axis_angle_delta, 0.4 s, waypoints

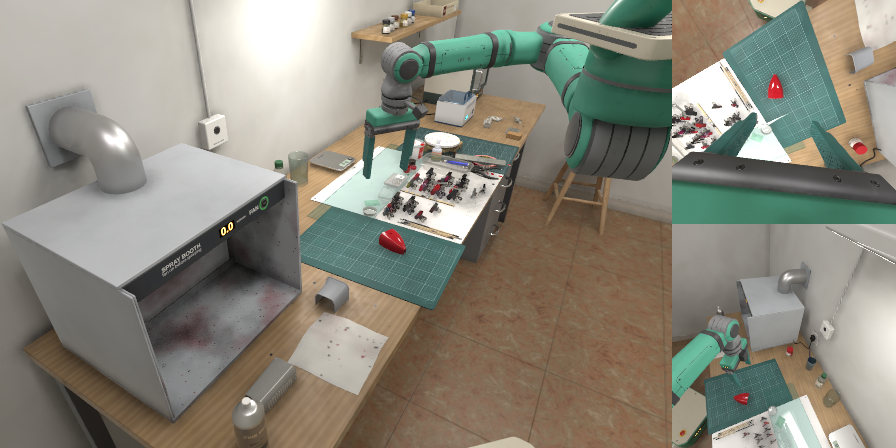R 487 221 253, 10 2 -99, -20 98 0, 100. Camera -475 598 770, 80 -20 -56, -24 -97 1

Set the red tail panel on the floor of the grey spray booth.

position: -0.1 -2.5 -9.8; rotation: 0.08 -0.43 0.90 6.8
